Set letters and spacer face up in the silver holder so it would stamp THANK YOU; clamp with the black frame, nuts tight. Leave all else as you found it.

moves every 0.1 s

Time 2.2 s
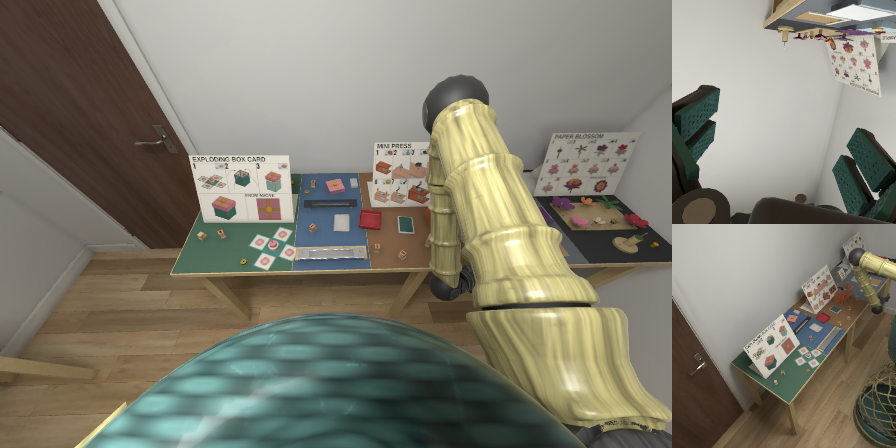C551 R633664334596507528474481595112e555550363

hold
R499498502500500504500
R499495505499499510500
R499495509498499518500
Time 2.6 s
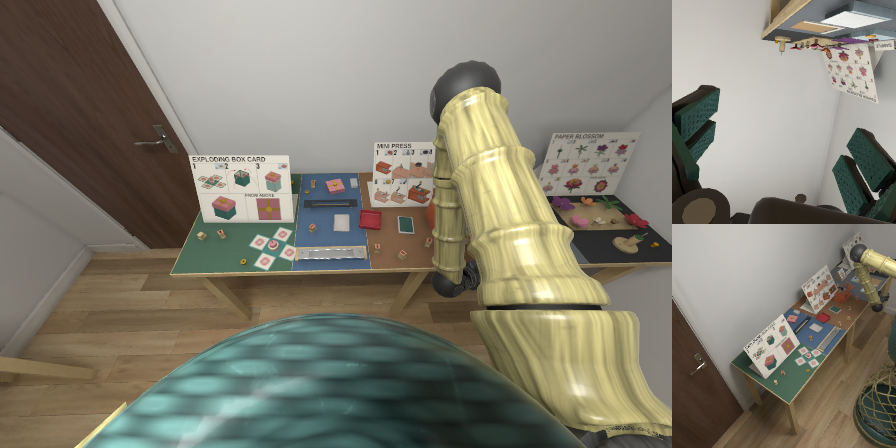C551 R633663336594517528475480595112e557544362

R497498515498499526470
R495502521498498531500e531428472
R494503524497497535500e518431469
R491501525497497538460e517433464
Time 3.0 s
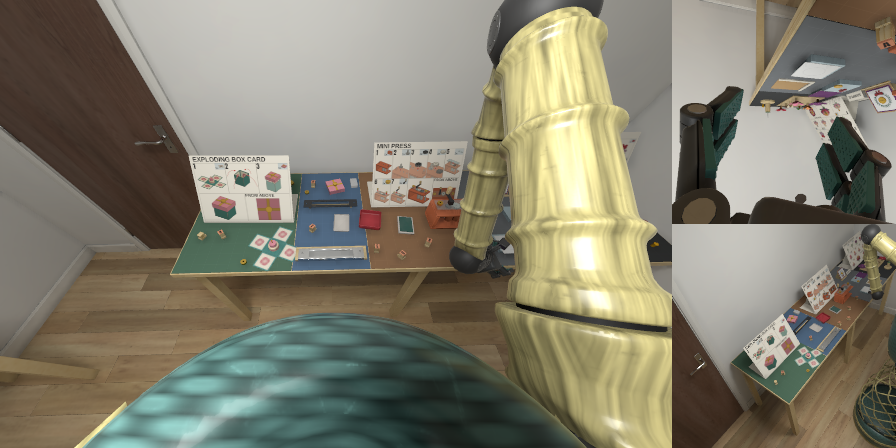C551 R631664346575559530484473595079e566516351

R486496527498497540500e534433455
R483492527499497541469e559438445
R482489524499499538500
R483491520499502531500
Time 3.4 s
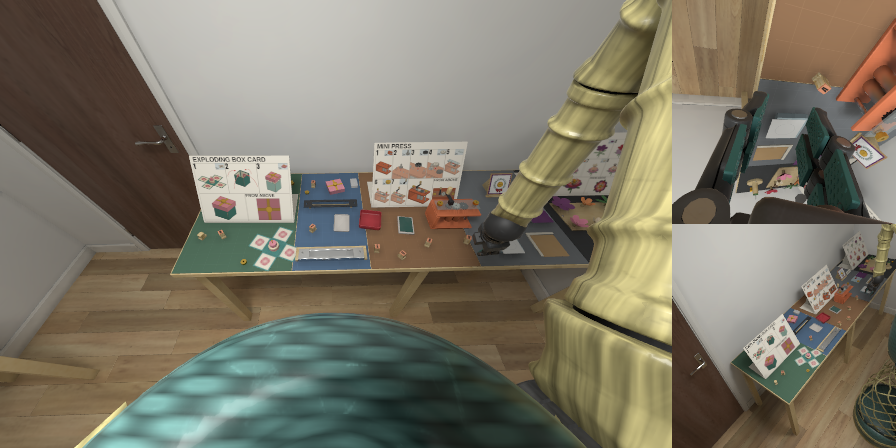C551 R624660357532590530499469595040e587491330

R487499514500503522500
R492505508500502514500
R496504504500501507500
R499501502
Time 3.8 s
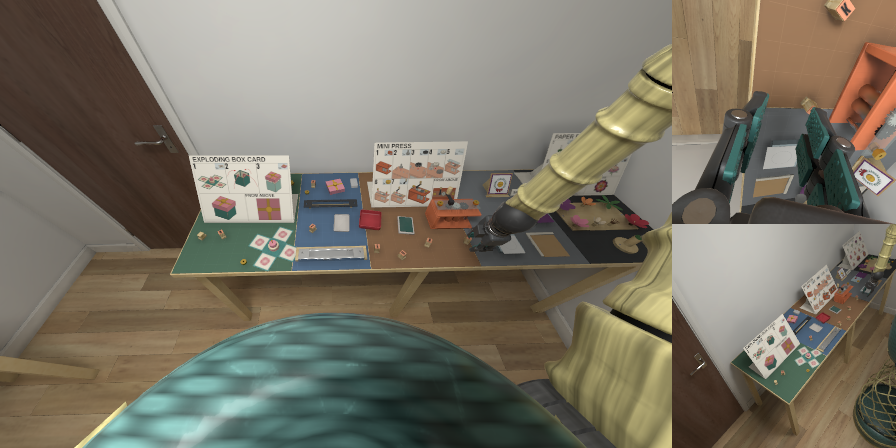C551 R621661359517594529507469595040e605489319

hold
hold
B502500502
B510500510
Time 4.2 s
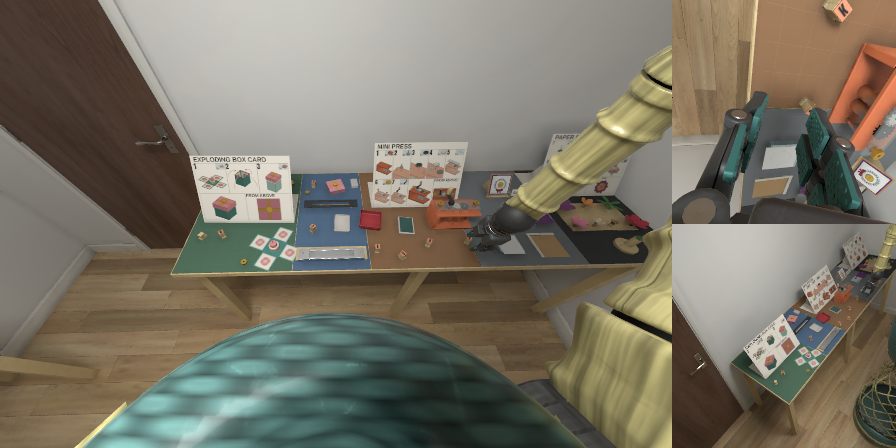C551 R621661360516594530507469595040e606489319

B522500523
B535501536
R497502505 B546502547
B552502552
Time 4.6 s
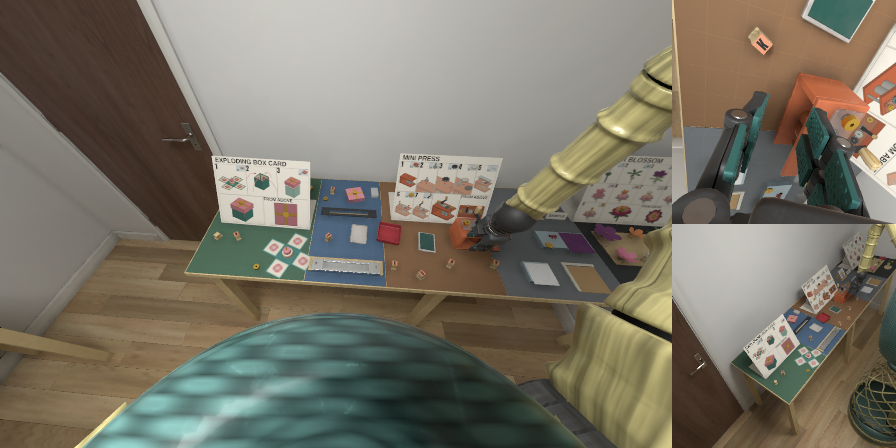C551 R620662360516594530507469595040e607489314

B555503555
B554503555
B549502547
B540501538
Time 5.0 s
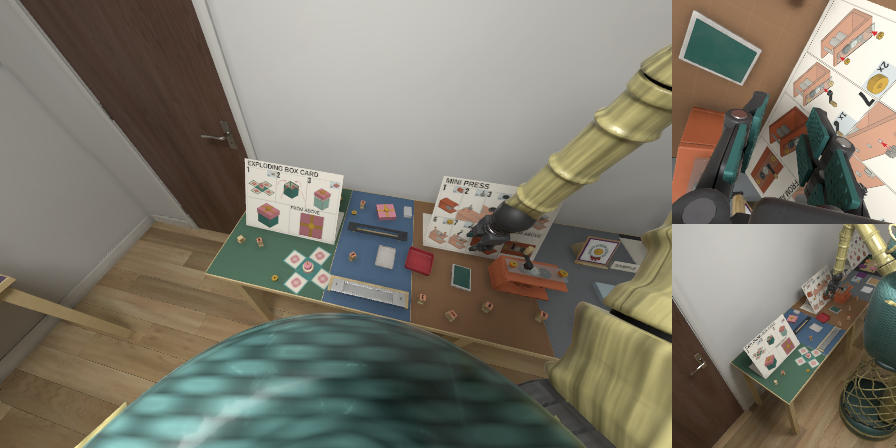C551 R621662359517594529507470595040e606489315

B528501528
B514500515
R501497496
hold
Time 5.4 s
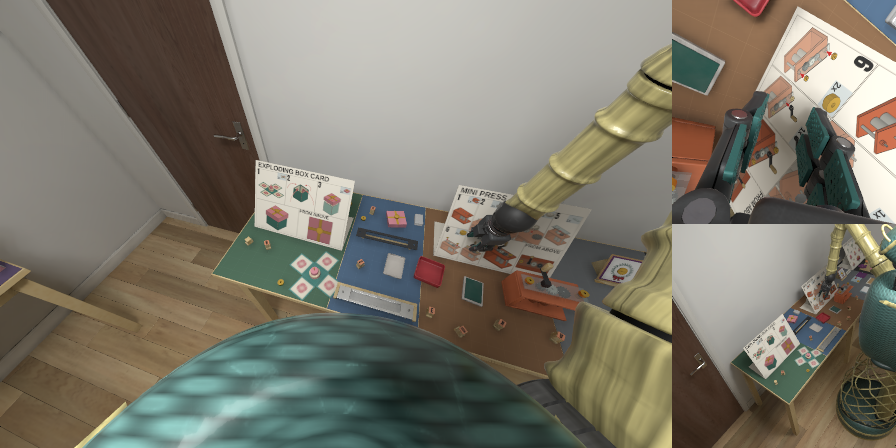C551 R621661360517594529507469595040e605489320

R500499498
hold
hold
hold
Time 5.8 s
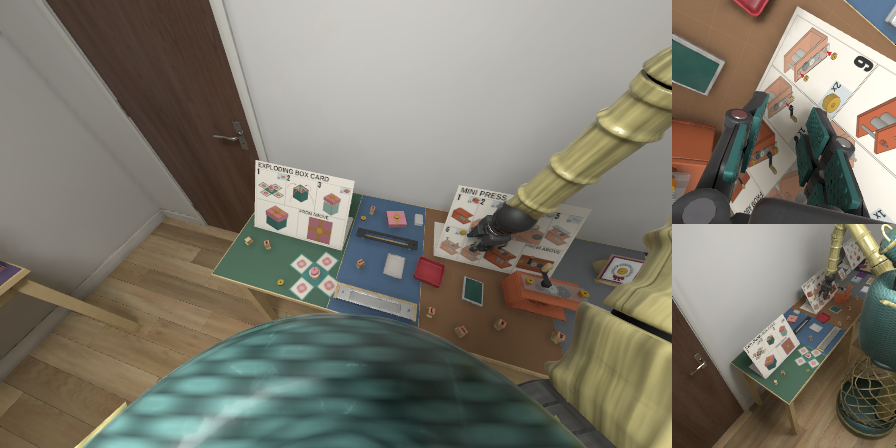C551 R621662359516594529507469595040e605489319

hold
hold
hold
R493496503501504501500
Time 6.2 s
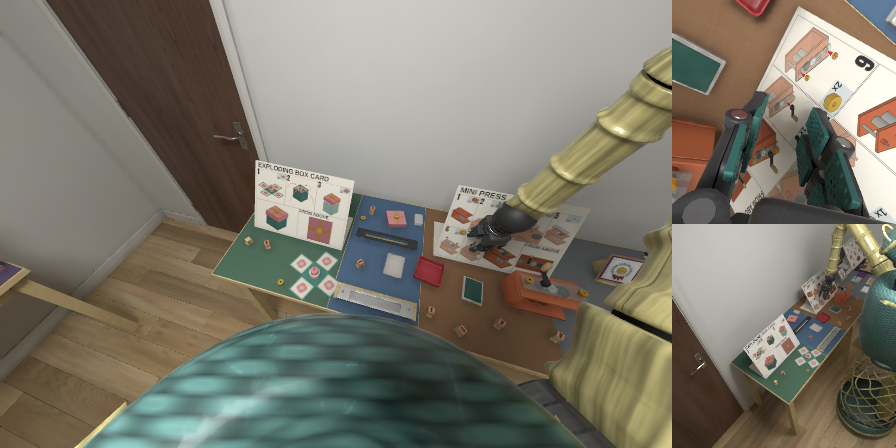C551 R621661360516594529508469595040e605489319

R485493506503509503500
R473494512504515505500
R463497517506520507500
R453501524508525508500e485504512
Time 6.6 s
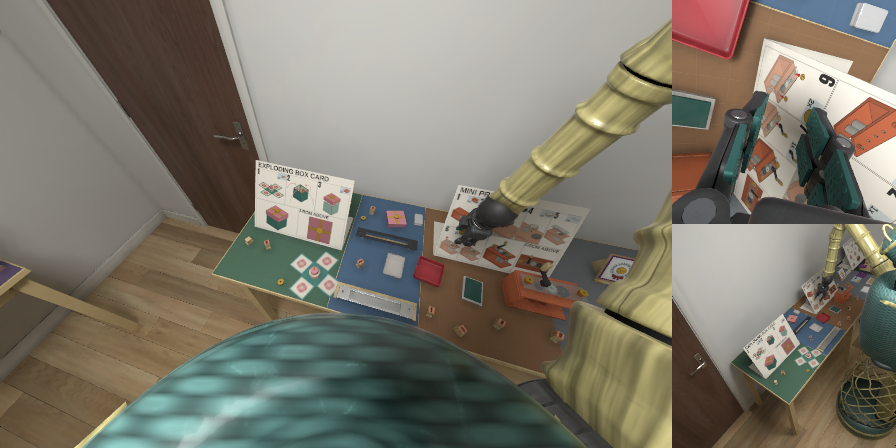C551 R608659366517593532534464587040e600488321

R447503529509529510500e487509515
R444503532510530512500e490512516
R443502534510529513500e496515515
R444501537510529514500e501517514
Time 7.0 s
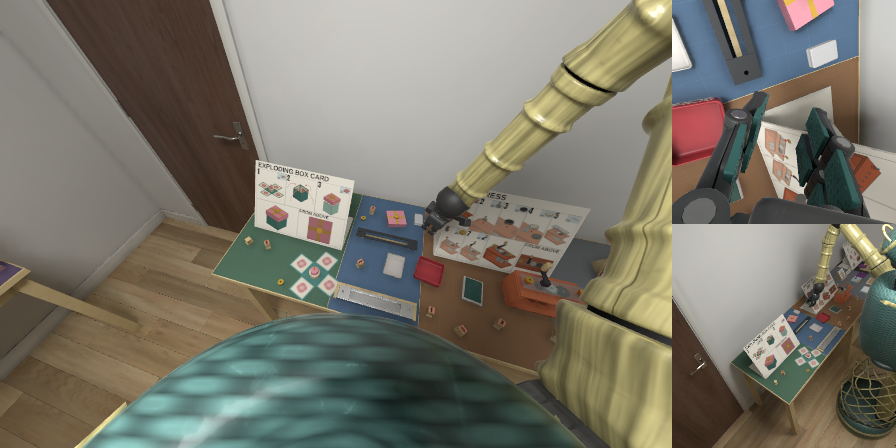C551 R584661381517591538574463556040e594492328

R447501540510528515500e505520514
R451498545510527516500e507521513
R455495549509525517500e508520512
R460492553507522517500e505518511
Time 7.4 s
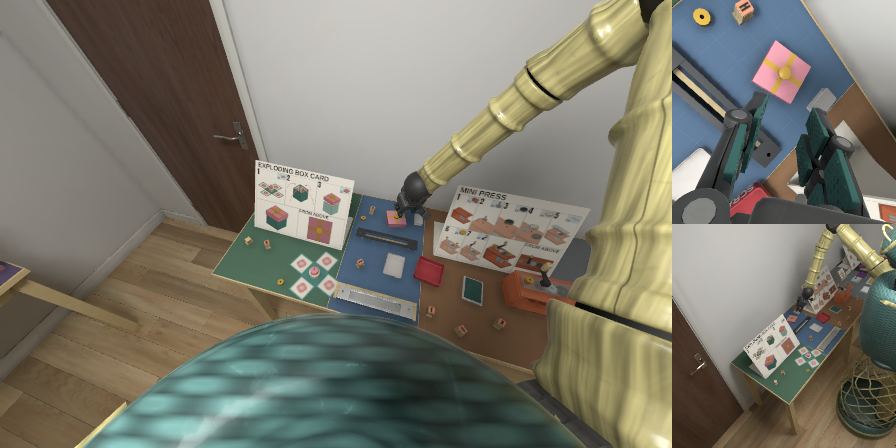C551 R563660401512589544596478517040e594500335

R464489556505518517500e500515511
R466489557503513516500e488511512
R466491557501509514500e479511514
R461495555499504510500e485520517
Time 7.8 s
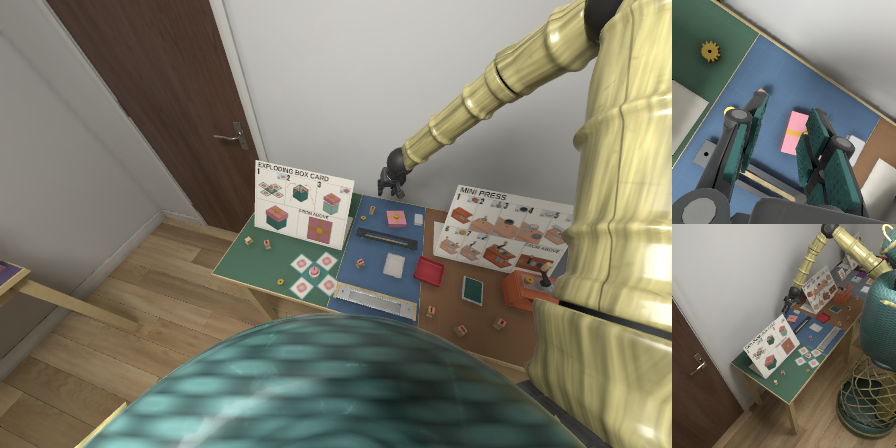C551 R547656425502590545600499498040e587505341

R458500552497499507500e493530520
R455506546496495504500e495539523
R450512541495491501500e492547525
R446516535494489499500e484550525
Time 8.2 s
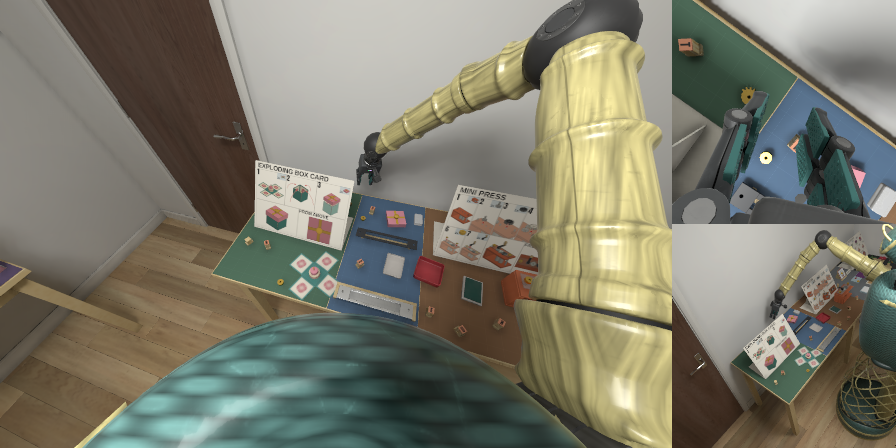C551 R526660444495593536600504506040e584522351

R444519531494488497500
R442522527495487497500
R443524524495487497500
R446525522495487496500e456551517
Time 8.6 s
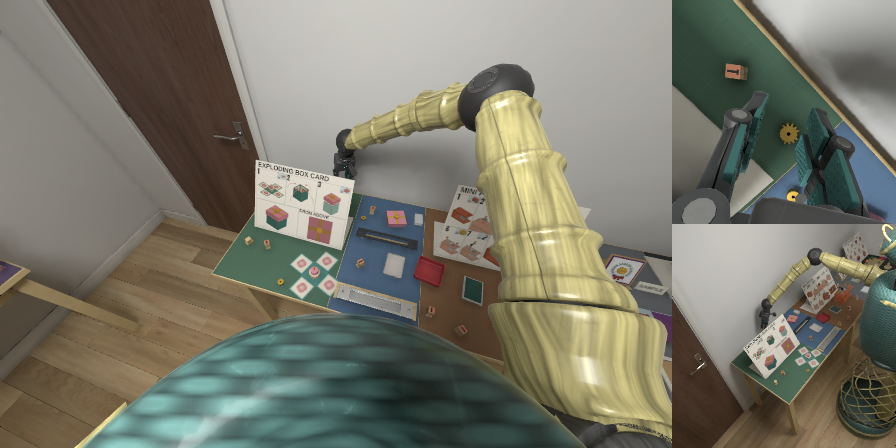C551 R502669455493596525597501523040e571545361

R448525520495487496500e453551513
R454523516495489498500e456546508
R464520512496492498500e462539503
R477516508498495499500e471529502
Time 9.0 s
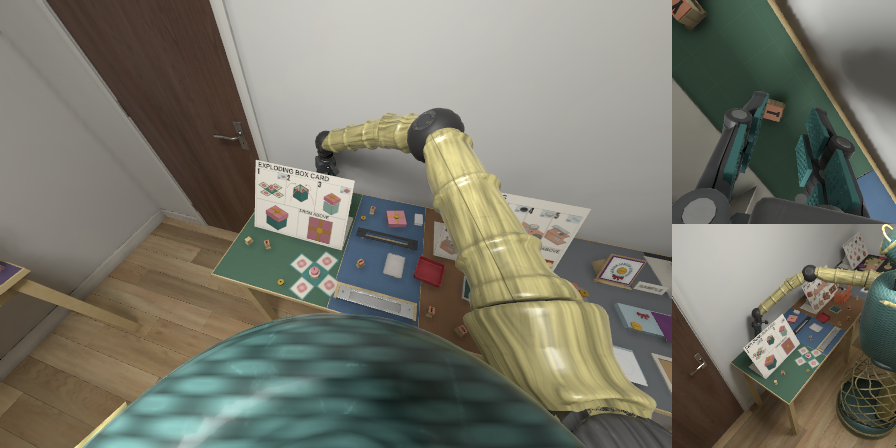C551 R483679461494598516593500537040e552566365

R487513505e482519501
R494506503501499500500
R498501501
hold
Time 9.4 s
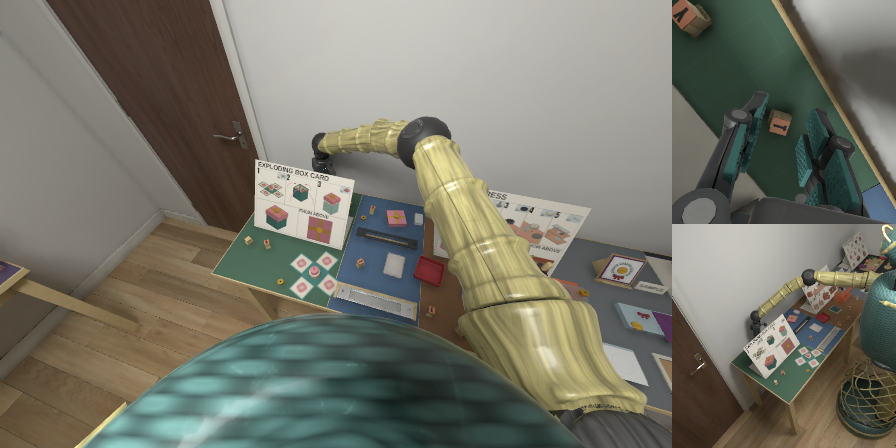C551 R481681462493598516593500538040e547570365

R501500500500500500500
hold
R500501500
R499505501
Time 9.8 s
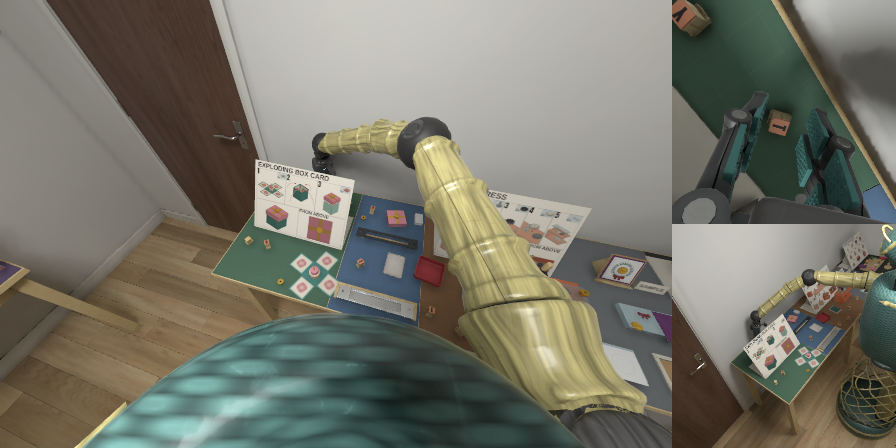C551 R481681463493598516593500538040e547570365

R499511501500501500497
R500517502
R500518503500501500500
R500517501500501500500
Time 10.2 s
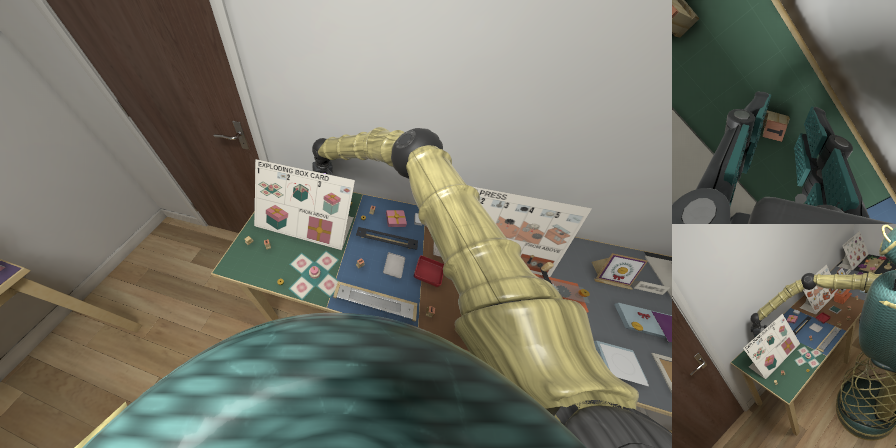C551 R481689463493599516593500536037e545577365

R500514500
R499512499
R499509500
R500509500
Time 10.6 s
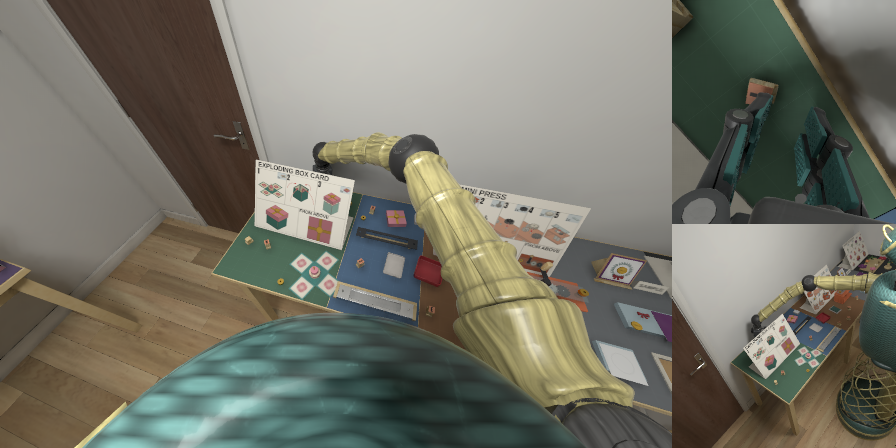C551 R480692464493598516593501536037e544580366

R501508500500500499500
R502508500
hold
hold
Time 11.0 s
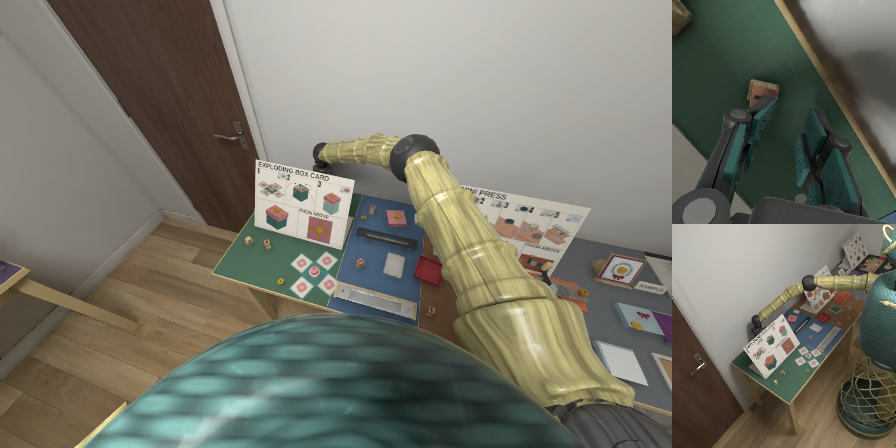C551 R480692464492598517593501536036e544580365

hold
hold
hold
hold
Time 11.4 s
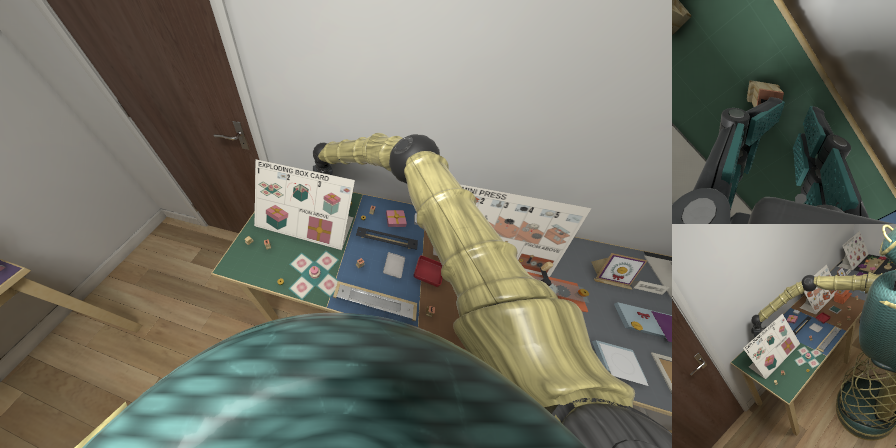C551 R481692464493598517593501536034e544580365

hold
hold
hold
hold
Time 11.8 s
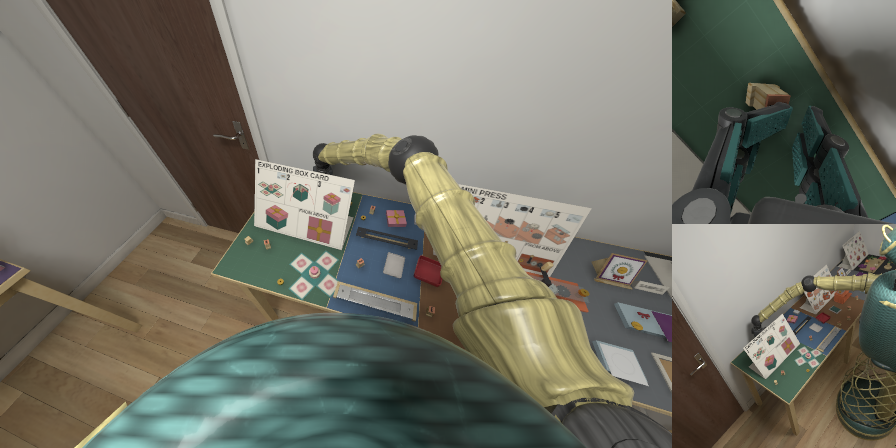C551 R481693464493598516593500536032e544581365

R499496499
R499490500
R500484501
R500482500
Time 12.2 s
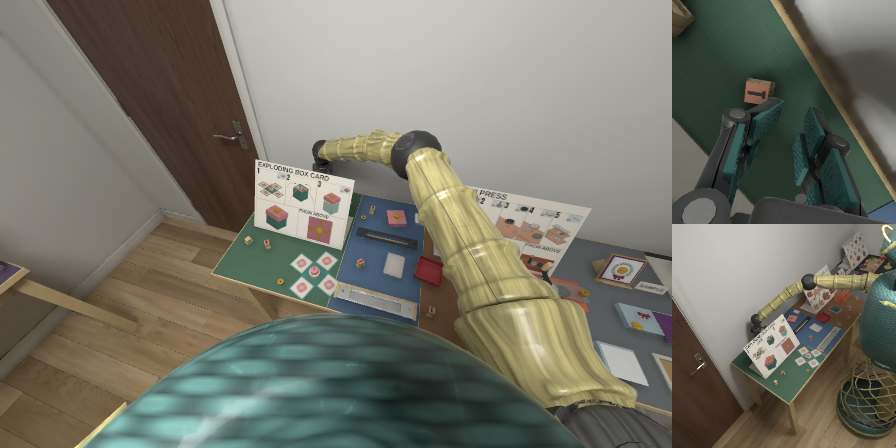C551 R481688464494598516593500536034e545578365

R500485499
R500490499
R500494501
hold
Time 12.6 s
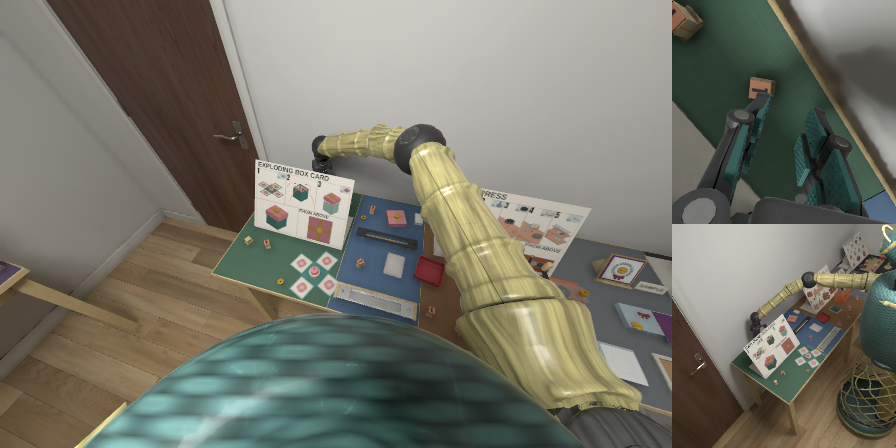C551 R481684463494598516593500536036e546574365

hold
hold
R501500500
R503500500 B500500501
R505500500 B500500504
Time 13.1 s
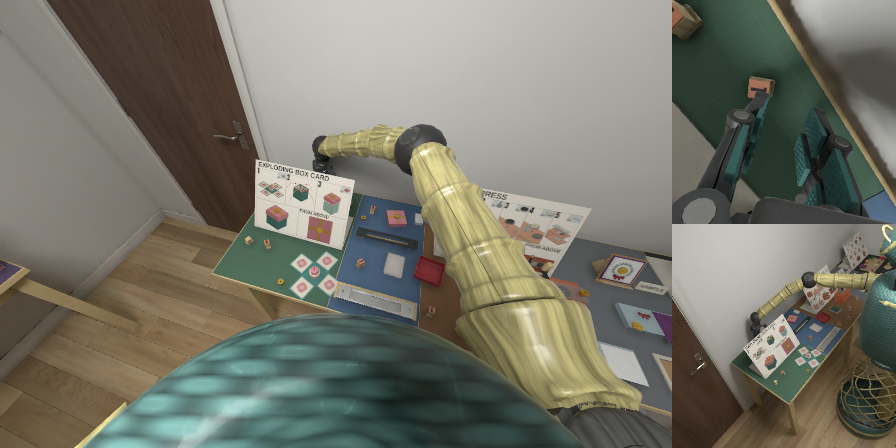C551 R482685464494598516593500536037e546575365

R506499500500501500500 B500500508
R507500500 B500500510
R510500500500501500500 B500500513
R515500500500502500500e508494501 B500500515
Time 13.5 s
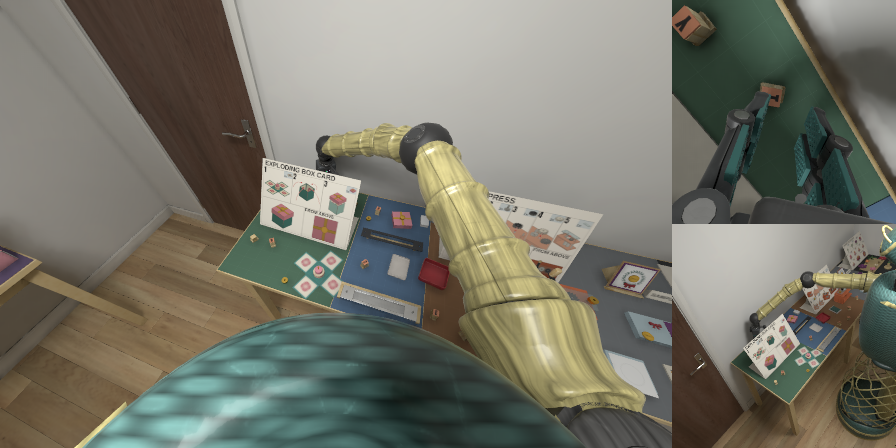C551 R486685464494598516594500535037e550574365

R519499501500503500500 B500500517
R524499501500503500500 B500500519
R527500500500503500500 B500500521
R530500501500503500500 B500500522
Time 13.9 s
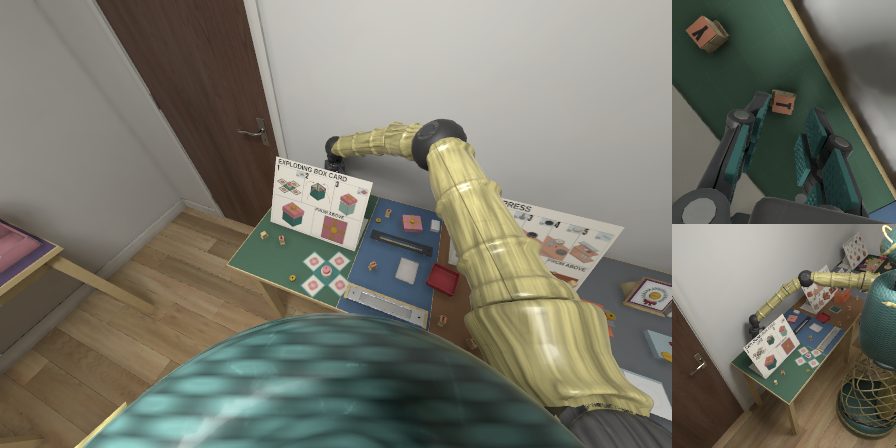C551 R496685464495598517595500530037e557572365

R533500500500504500500 B500500522
R535500499500504500500 B500500523
R536499498500504500500e524491498 B500500523
R536500498500504500500e521490498 B500500522
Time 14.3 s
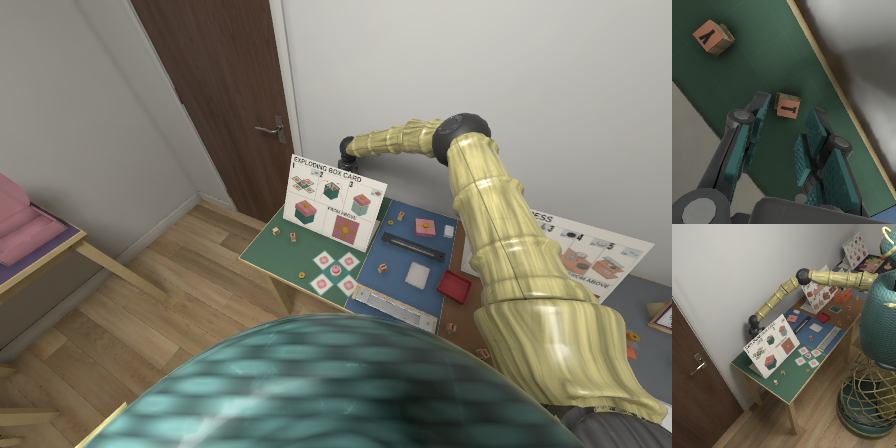C551 R512685463496598517597500524037e568568364

R536499497499505500500e522491497 B500500521
R536499497499505500500e525493495 B500500521
R534500496500504500500 B500500519
R532500496500503500500 B501500516
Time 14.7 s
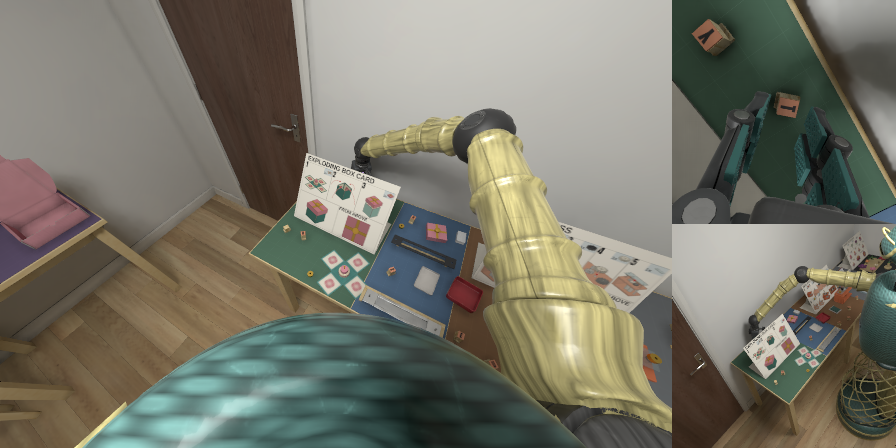C551 R527685462497598517598500518037e578565362

R531499496500504500500 B501500514
R528500496500504500500 B500500512
R523500496 B500500510
R519499496500502499500 B500500507
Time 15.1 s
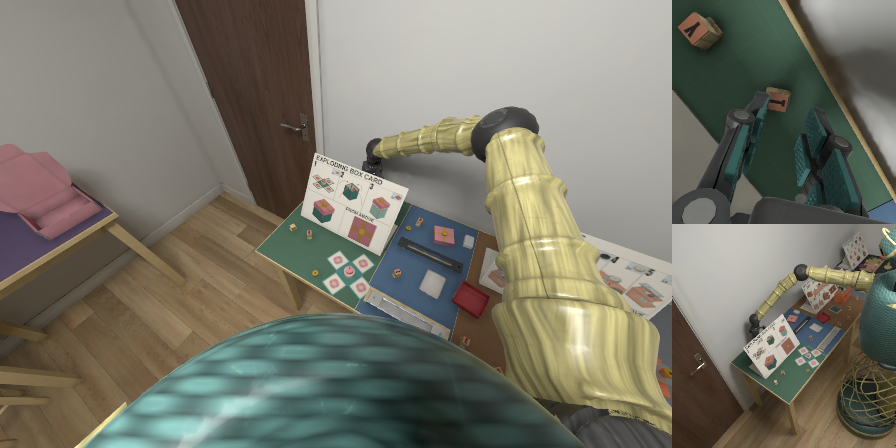C551 R539685460497598518599500514037e586563360

R515500497
R513500498499502500500
R511499498e505497498
R507499498500501500500
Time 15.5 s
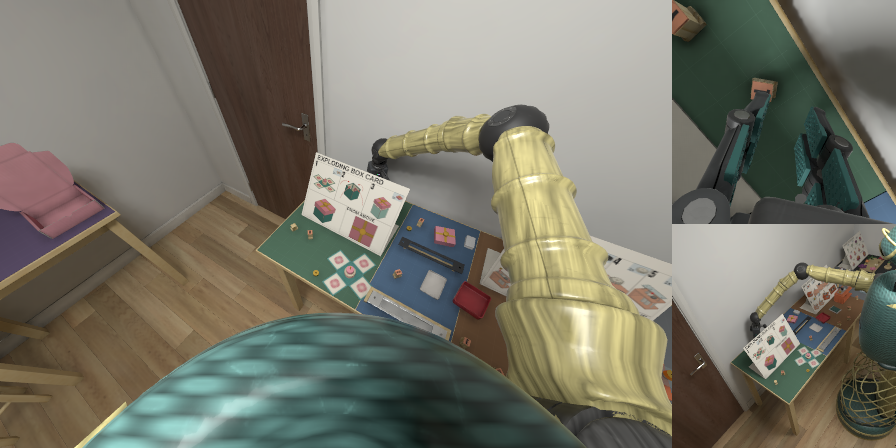C551 R544685459498599517599500511037e589562359

hold
hold
hold
R500500500
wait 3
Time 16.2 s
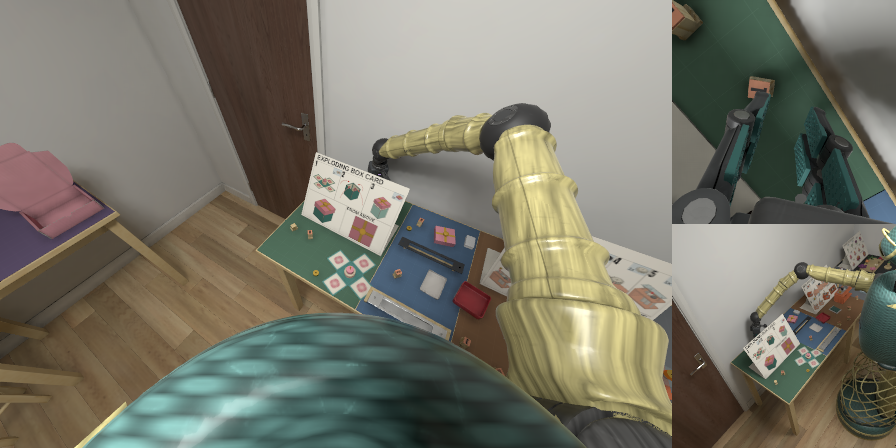C551 R544685459498598517599500511037e589561359

R496499503500499500500
R492498507500497500503
R488498511500496500500
R485498513500495500500
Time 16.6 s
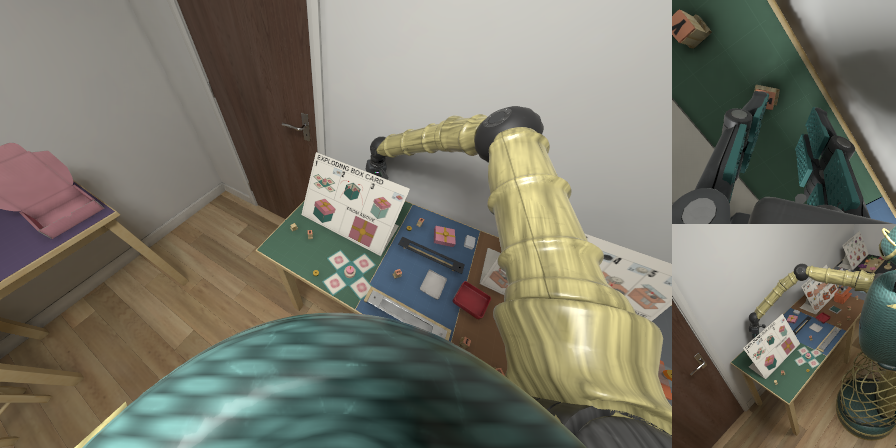C551 R541684462498599517599500515040e587563360

R484498514500494500500
R484497514500495500500
R488498511500496500500
R492499507501497500500
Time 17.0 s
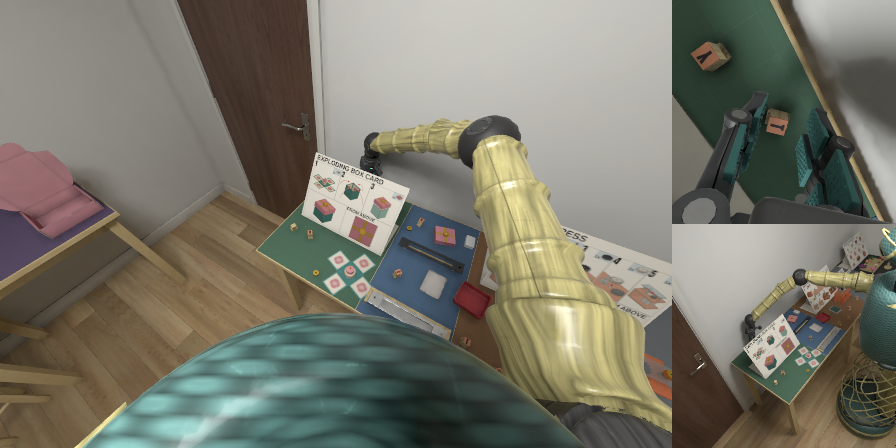C551 R535684467496599516598500522040e581569362

hold
R499499501
R500500500
hold
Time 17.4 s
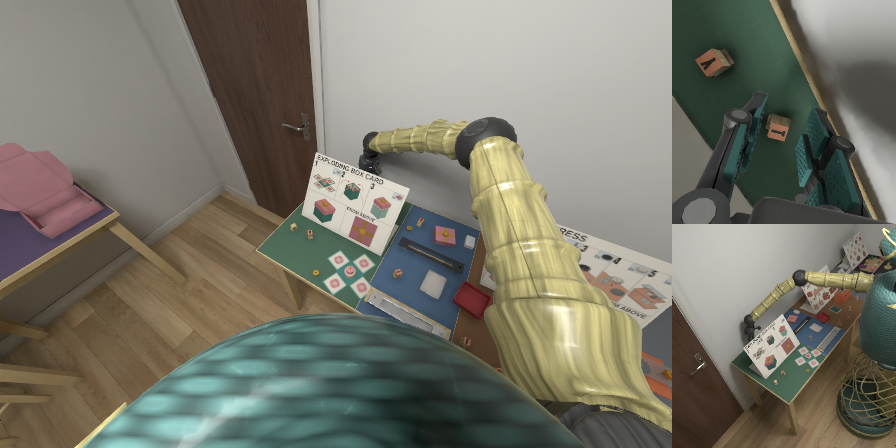C551 R534683469496598517597500523040e580569362

hold
hold
R500505500
R500510500500500500497
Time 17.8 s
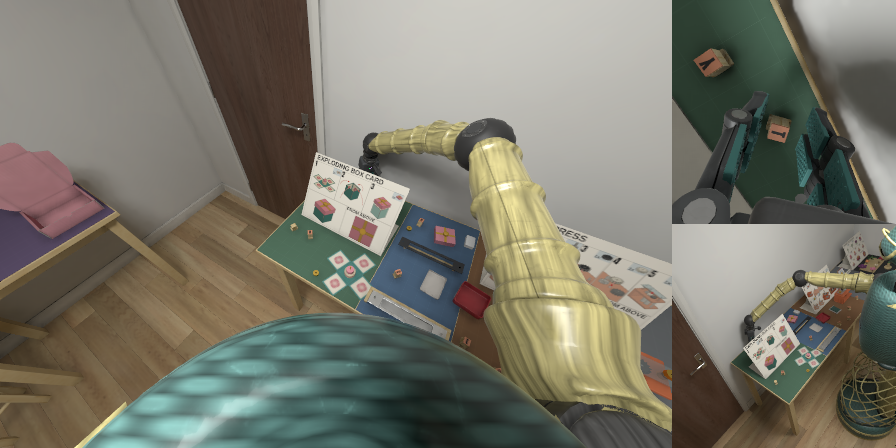C551 R534685469496598517597500523040e580570362

R500515499
R501515500500501500500
R501514500
R500512500
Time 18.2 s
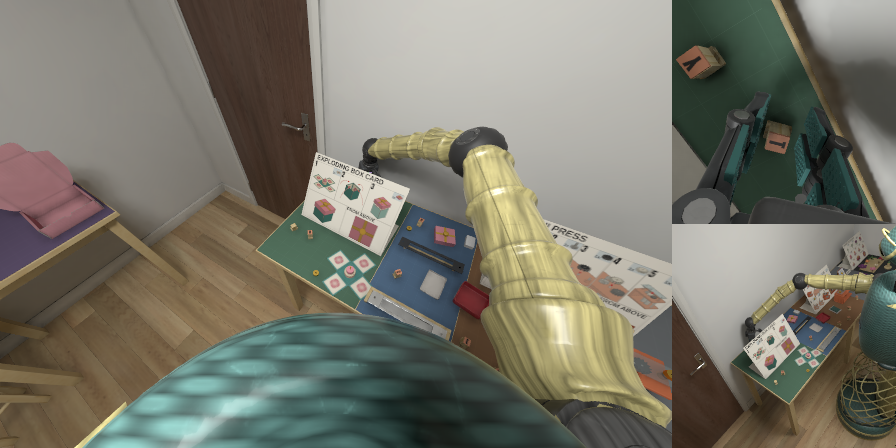C551 R535691468496599517597500522037e579575362

R499512499
R500509500
R500504500
hold
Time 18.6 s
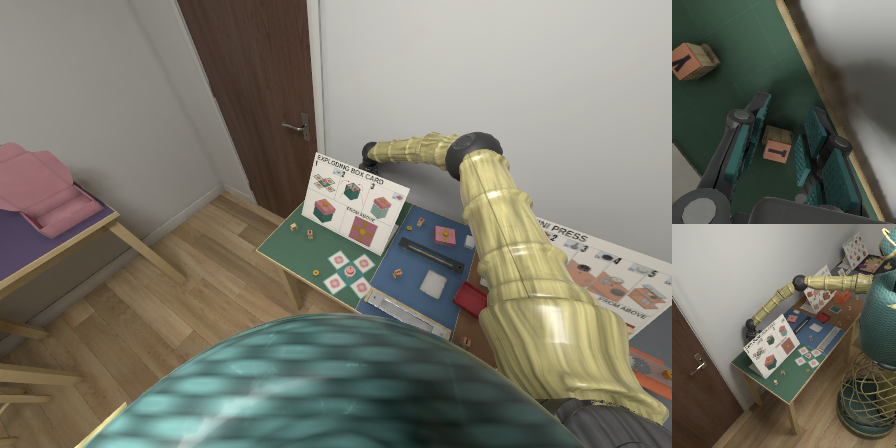C551 R535695468496599517597500522037e578578362

hold
hold
R500500500500500500480
hold
hold
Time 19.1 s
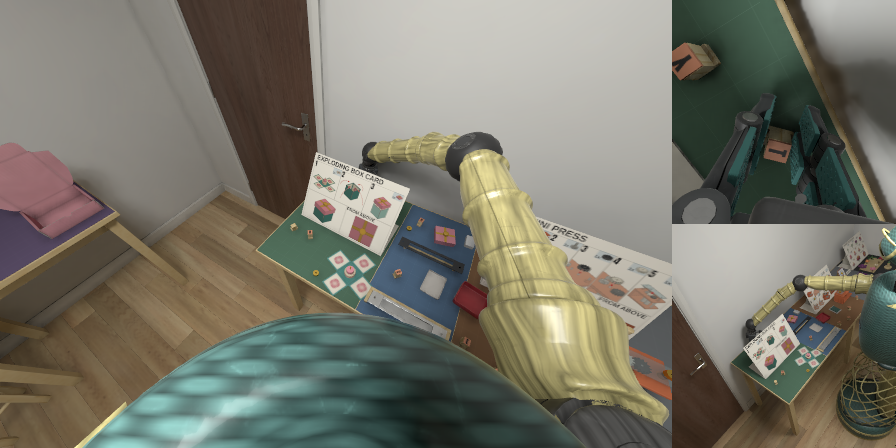C551 R535695468496598517597500522021e578578362

hold
hold
R500500500500500500495
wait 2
R499492499e499491501
R499484499500501500500
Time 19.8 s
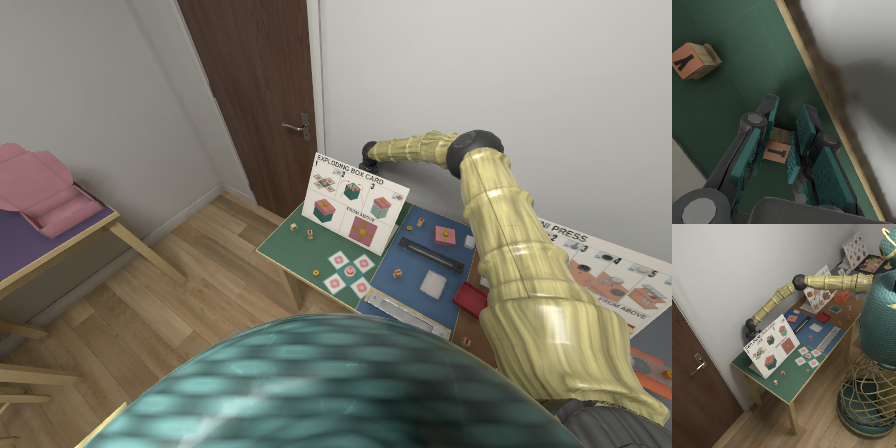C551 R535693468496598517598500522021e578577362

R500472499501505501500
R501464498502509502500
R502452497504514502500
R502444494506518503500e513440490
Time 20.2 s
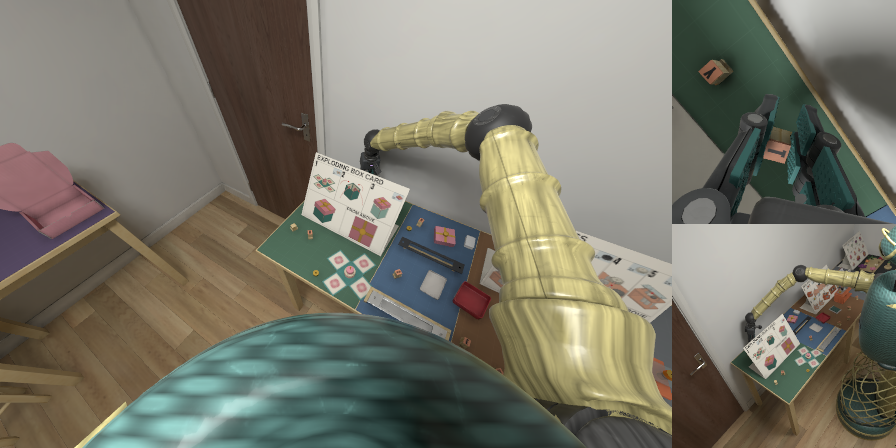C551 R535676467497597523600502506021e582562361

R502437490508522505500e510430487
R503433487509525505500e507427482
R503433484510526506500e501425478
R502436480510527507500e492424474
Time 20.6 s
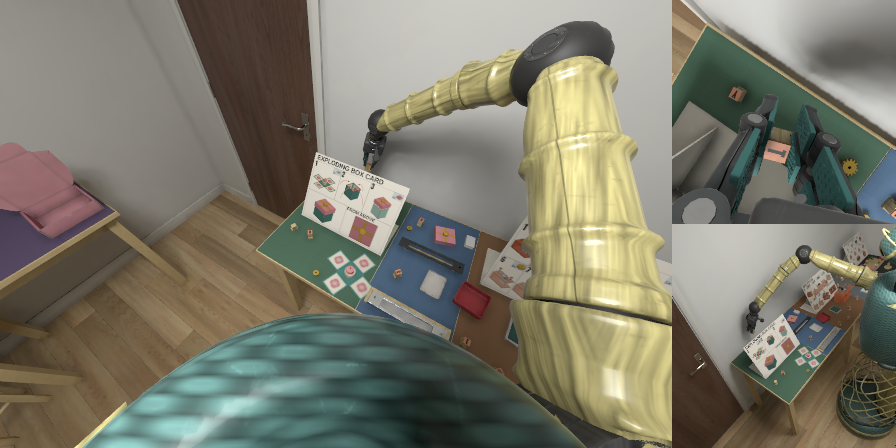C551 R536647461500592539594513470021e585530353

R500440474509527507500e482425471
R497444468507527507500e473428468
R490452458505528508500e466433466
R484460450503529509500e462439464
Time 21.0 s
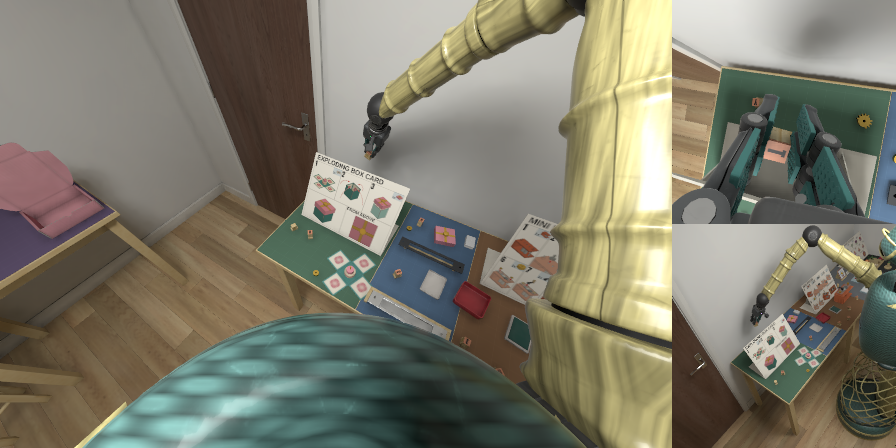C551 R534625445506588547572529437021e574498340

R478471445500532513500e463449466
R471480444498534518500e469460469
R466488446497535521500e475469473
R464492449496536523500e480475476
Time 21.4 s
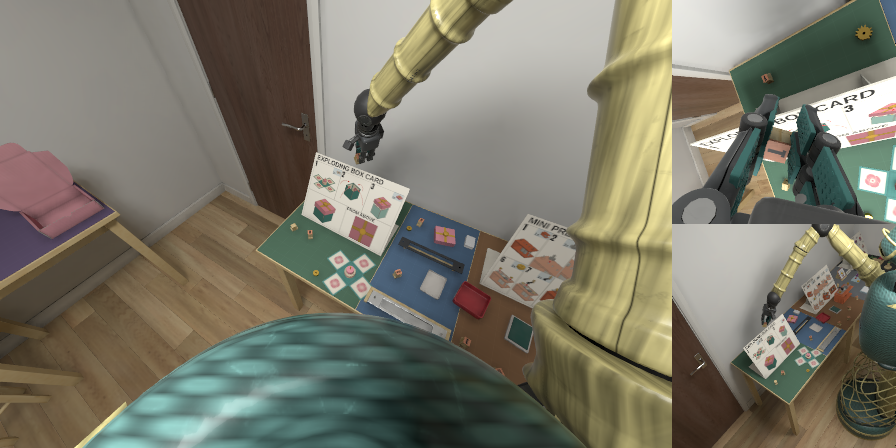C551 R521616422505590543522541411021e559478325

R464495454494536524500e484481479
R465498458494536524500e486485483
R469502465494532522500e489490488
R475505473495527518500e490494492
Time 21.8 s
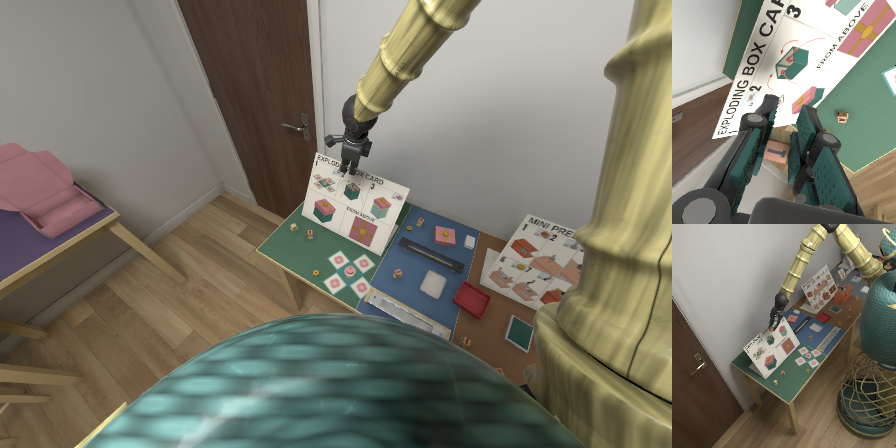C551 R508616405494593537463532413021e550471317

R483508482496520513500e492499498
R490509490497513509500e492501501
R495506496498507505500e496502502
Re499501501
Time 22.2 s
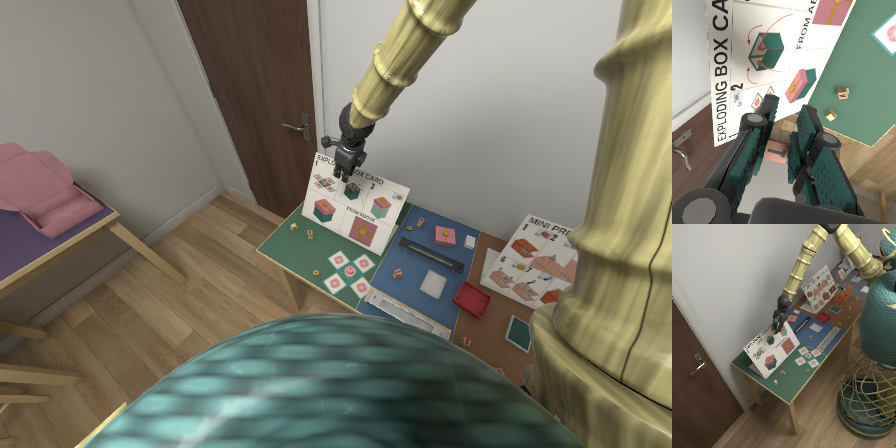C551 R504618401490593535445524420021e547470316

R499500500
hold
hold
hold
B500500498
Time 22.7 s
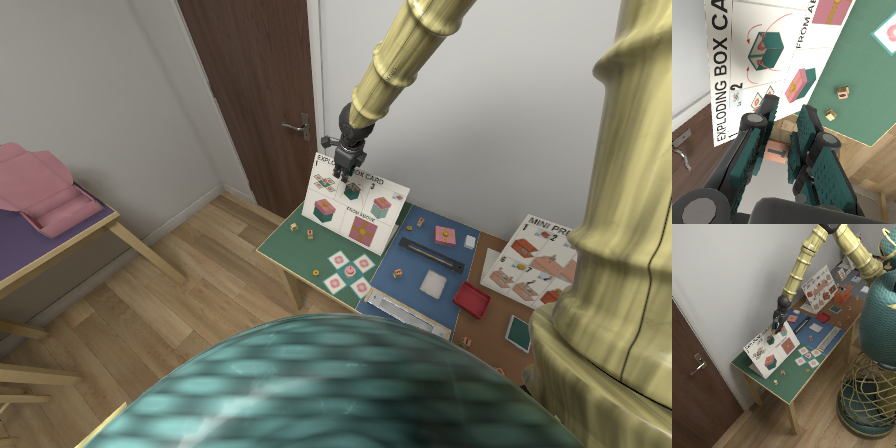C551 R504619401490593535445524420021e547470316

B500500491
B500500479
B500500468
R502500499 B500500458
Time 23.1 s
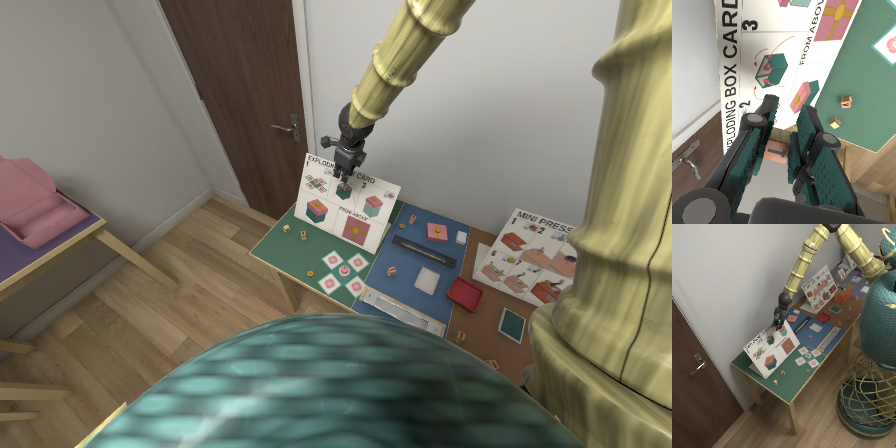C551 R504619401490593535445524420021e547470316

R502500499 B500500448
B500500439
R501499500 B500500433
B500500428
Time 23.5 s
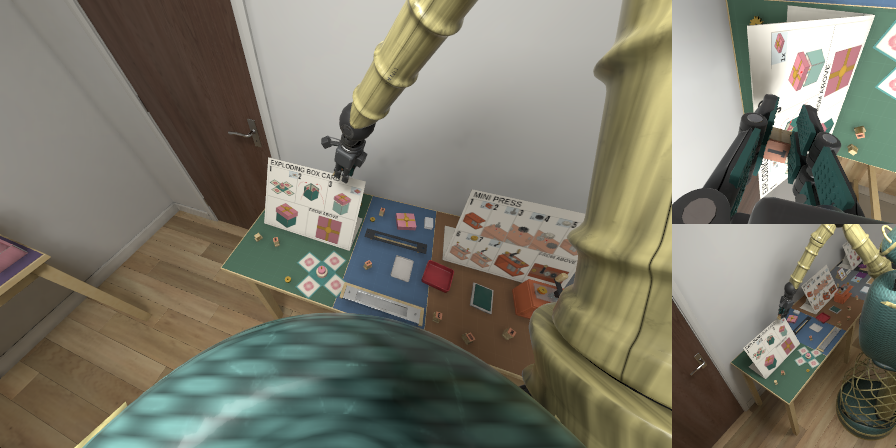C551 R504619401490593535445524420021e547470316

B500500424
B500500422
B500500422
R500500499 B500500423
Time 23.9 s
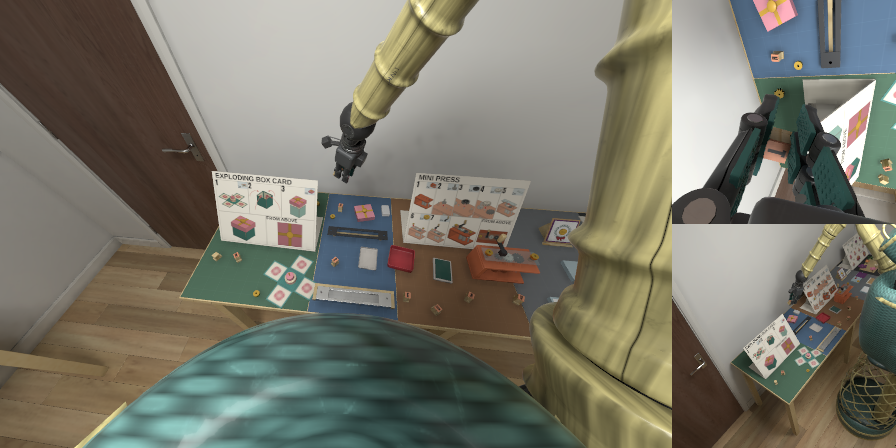C551 R504619401490593535445524420021e547470316

B500500427
B500500433
R499499500 B500500438
B500500447
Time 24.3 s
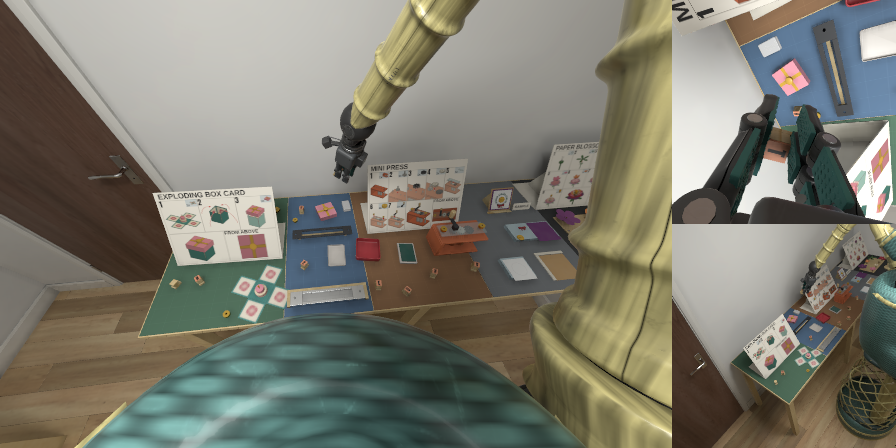C551 R504619401490593535445524420021e547470316

B500500456
R498500500 B500500466
B500500478
R498500500 B500500490
